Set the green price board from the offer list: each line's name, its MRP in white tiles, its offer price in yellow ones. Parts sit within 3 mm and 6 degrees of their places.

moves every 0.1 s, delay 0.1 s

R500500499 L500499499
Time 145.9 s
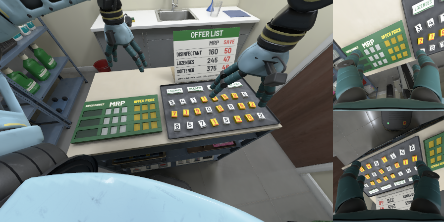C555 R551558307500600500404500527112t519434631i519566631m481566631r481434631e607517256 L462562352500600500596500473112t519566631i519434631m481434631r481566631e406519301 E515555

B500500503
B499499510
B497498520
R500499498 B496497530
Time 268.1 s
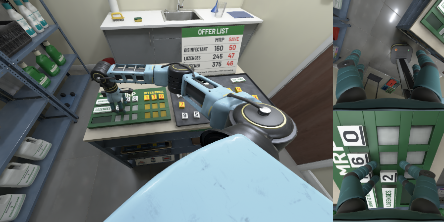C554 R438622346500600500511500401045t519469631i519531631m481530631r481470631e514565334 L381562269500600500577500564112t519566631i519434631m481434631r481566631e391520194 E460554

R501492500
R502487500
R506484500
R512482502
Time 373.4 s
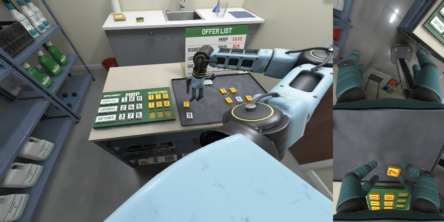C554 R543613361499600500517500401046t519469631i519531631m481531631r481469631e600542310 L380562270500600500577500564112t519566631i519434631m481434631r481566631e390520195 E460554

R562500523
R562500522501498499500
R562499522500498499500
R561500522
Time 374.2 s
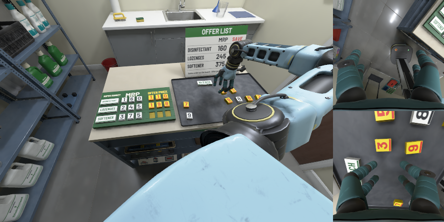C554 R587614378499600500520500402046t519469631i519531631m481531631r481469631e602540306 L380562270500600500577500564112t519566631i519434631m481434631r481566631e390520195 E460554

R533517512
R519518507
R508513503
R502506500
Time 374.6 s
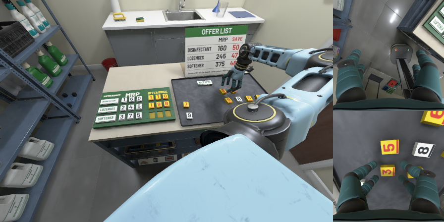C554 R598620382499600500521500402046t519469631i519531631m481531631r481469631e600543309 L380562270500600500577500564112t519566631i519434631m481434631r481566631e390520194 E460554

hold
hold
hold
hold
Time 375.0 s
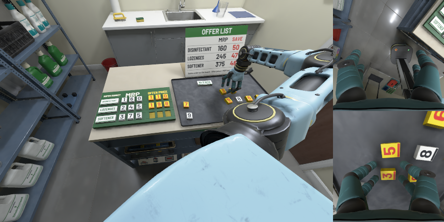C554 R598621382500600500521500402046t519469631i519531631m481531631r481469631e600543309 L380562270500600500577500564112t519566631i519434631m481434631r481566631e390520194 E460554

hold
R499499499
R498499498
hold
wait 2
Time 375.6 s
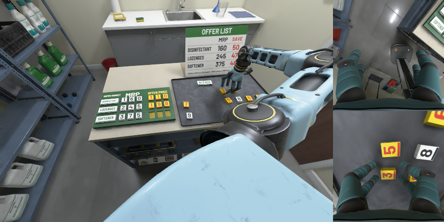C554 R598621382500600500521500402046t519469631i519531631m481531631r481469631e601543309 L380562270500600500577500564112t519566631i519434631m481434631r481566631e390520195 E460554

R498502499
R497505499500499500500
R498509499
R499511499
R500508499
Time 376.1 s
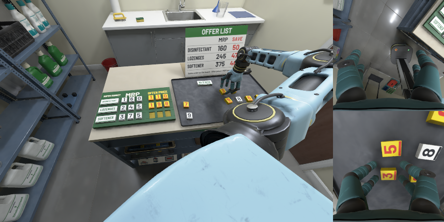C554 R597623382500600500522500402046t519469631i519531631m481531631r481469631e600543310 L380562270500600500577500564112t519566631i519434631m481434631r481566631e390520195 E460554

hold
hold
R500499498
hold
Rt500505500i500495500m500495500r500505500
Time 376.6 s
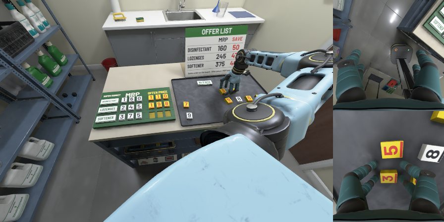C554 R597625382500600500522500402046t519469631i519531631m481531631r481469631e600544310 L380562270500600500577500564112t519566631i519434631m481434631r481566631e390520194 E460554

hold
Rt500505500r500505500
Rt500504499i500494499m500494499r500506499
R500498499t500509497i500486496m500486496r500515496
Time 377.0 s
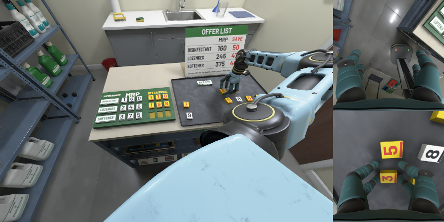C554 R597625382500600500522500402036t519474631i519526631m481527631r481473631e600544310 L380562270500600500577500564112t519566631i519434631m481434631r481566631e390520194 E460554

R500491499t500500501i500499500m500499500r500501500
R498482498t500497501i500503501m500499500r500501500
R488473493
R475470488m500498500
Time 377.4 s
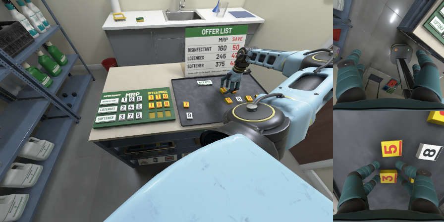C554 R596620382500600500522500402033t519475631i519524631m481527631r481473631e601542308 L380562270500600500577500564112t519566631i519434631m481434631r481566631e390520194 E460554

R460475481500501500500
R449483477
R443491474m500497500r500502499e503496493
R440496473499502501500r500503499e502500496
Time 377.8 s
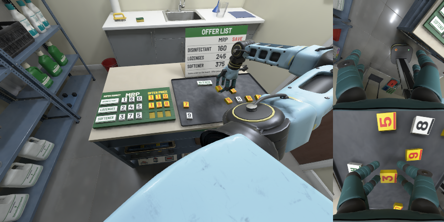C554 R583614376501600501521500402035t519474631i519525631m481527631r481473631e602539305 L380562270500600500577500564112t519566631i519434631m481434631r481566631e390520195 E460554

R440498473
R440499473500502501500m500496499
R439499473
R439499473500502501500r500503500
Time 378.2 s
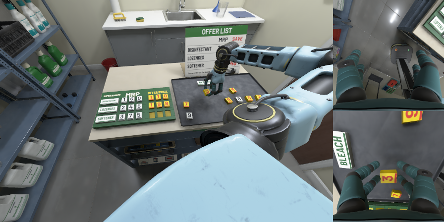C554 R559613366501600501519501402035t519474631i519525631m481527631r481473631e602539305 L380562270500600500577500564112t519566631i519434631m481434631r481566631e390520195 E460554

R439499473499502501500r500504500
R440500473499502501500
R440500473499502501500m500496499
R441499473500502501500
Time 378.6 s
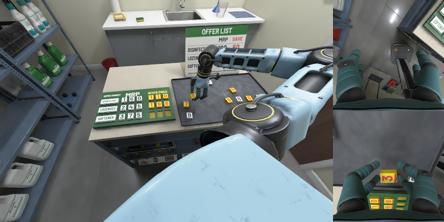C554 R541613359500600500517500401035t519474631i519525631m481526631r481473632e600541311 L380562270500600500577500564112t519566631i519434631m481434631r481566631e390520195 E460554

R441499473r500505499
R440499473500502501500
R440499473
R441500474m500495499
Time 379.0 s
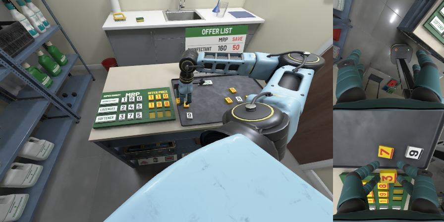C554 R517613348500600500514500401035t519474631i519525631m481526631r481473632e589552324 L380562270500600500577500564112t519566631i519434631m481434631r481566631e390520195 E460554

R441500474500501501500r500506498e454528531
R442501474e451526528
R446504475500501501500e450524523
R453507478500501500500e453521518
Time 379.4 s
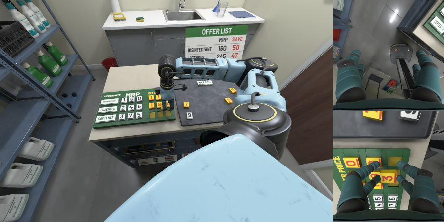C554 R499613341500600500513500401035t519474631i519525631m481526631r481474631e577559332 L380562270500600500577500564112t519566631i519434631m481434631r481566631e390520194 E460554

R465510483
R477512489r500506499
R489509494m500494499
hold
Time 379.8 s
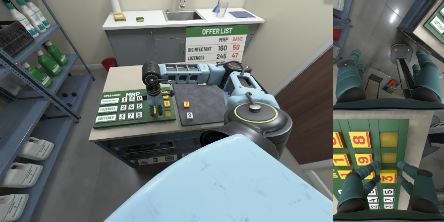C554 R487617336501600500512500401035t519474631i519525631m481526631r481474631e564566337 L381562270500600500577500564112t519566631i519434631m481434631r481566631e390520194 E460554

R501501499500500501500
hold
hold
Rr500507499
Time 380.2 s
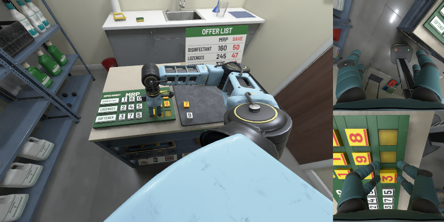C554 R486618335500600500512500401035t519474631i519525631m481526631r481474631e563566337 L381562270500600500577500564112t519566631i519434631m481434631r481566631e390520194 E460554

hold
Rm500493499
R502499500
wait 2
R501500499
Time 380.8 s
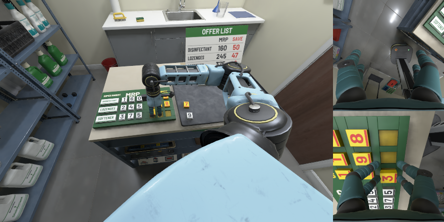C554 R487618335500600500512500401035t519474631i519525631m481526631r481474631e563566337 L380562270500600500577500564112t519566631i519434631m481434631r481566631e390520194 E460554

Rr500507499
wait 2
R499503499t500499500i500502500m500494499r500506499
R497507499500501500500
R497508499m500495498r500505498
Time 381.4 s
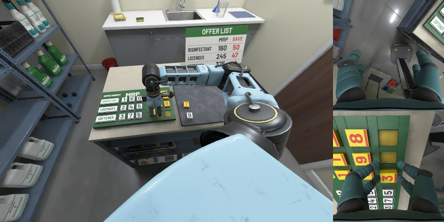C554 R486619335500600500512500401037t519473631i519526631m481526631r481474631e563567337 L380562270500600500577500564112t519566631i519434631m481434631r481566631e390520194 E460554

R499506499
R501505499
R501506499
R501505499m500495499r500504499
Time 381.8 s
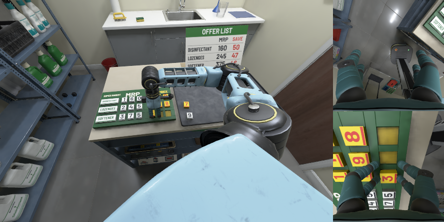C554 R486621335500600500511500401038t519473631i519527631m481526631r481474631e562567337 L381562270500600500577500564112t519566631i519434631m481434631r481566631e390520194 E460554

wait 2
Rm500496499
hold
Rt500496500i500504500m500501500r500499500
hold
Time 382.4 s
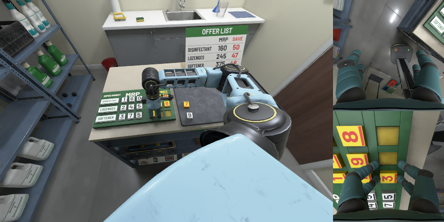C554 R486622335500600500511500401039t519472631i519528631m481527631r481473631e562568337 L381562270500600500577500564112t519566631i519434631m481434631r481566631e390520194 E460554

Rm500502500r500498500
Rt500498500m500502500r500498500
Rm500503500r500497500
R501498499
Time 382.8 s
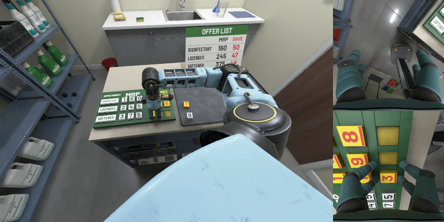C554 R486622335500600500511500401046t519469631i519531631m481529631r481471631e562568337 L381562270500600500577500564112t519566631i519434631m481434631r481566631e390520194 E460554

R501497499
R500492499
R500488500r500499500
R500484500
